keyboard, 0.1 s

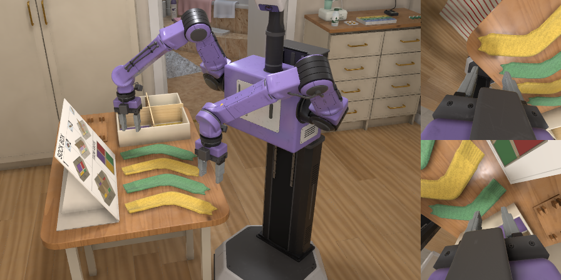R -318 799 1556, 3 100 1, -97 3 23, 46. L -9 810 1231, -1 100 1, -79 -2 61, 57. Base. Camera 917, -1 48 88, 100 1 0

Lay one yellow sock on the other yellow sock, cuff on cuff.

R> a1 f3 s14 q4 L> a8 f3 w23 q1
